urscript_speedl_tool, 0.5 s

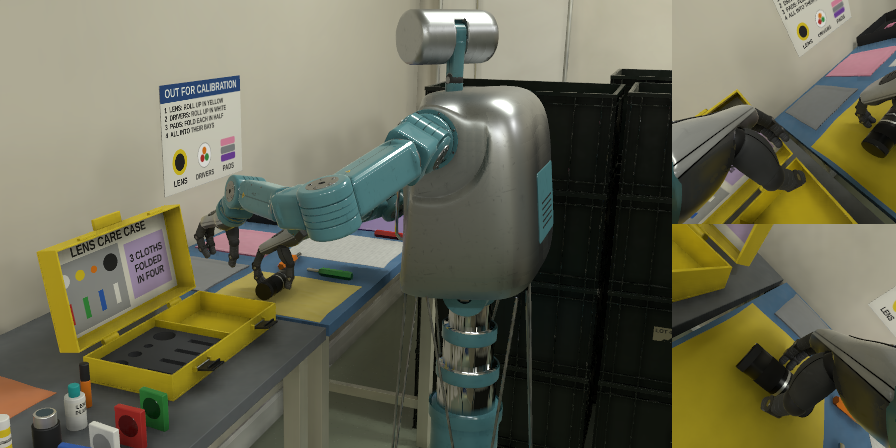R -143 615 1758, 0 100 0, -92 0 40, 56, tips 15 11 124, 21 82 125, 4 82 125. L -244 500 1597, -1 96 26, 77 17 -61, 50, tips 15 -14 124, 21 -79 125, 4 -79 125. Base. Camera 1462, 0 26 97, 100 -1 0

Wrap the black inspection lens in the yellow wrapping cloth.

speedl(in_tool([-0.001, 0.002, -0.052, 0.00, 0.00, 0.00]), a=5) # right
rq_move(106) # right
set_thumb([0.000, 0.000, 0.000]) # right
set_index([0.000, 0.000, 0.000]) # right
set_middle([0.000, 0.000, 0.000]) # right
speedl(in_tool([0.009, -0.010, 0.007, 0.00, 0.00, 0.00]), a=5) # left
rq_move(121) # left
set_thumb([0.000, 0.000, 0.000]) # left
set_index([0.000, 0.000, 0.000]) # left
set_middle([0.000, 0.000, 0.000]) # left
set_base([0.000, 0.000, 0.000])
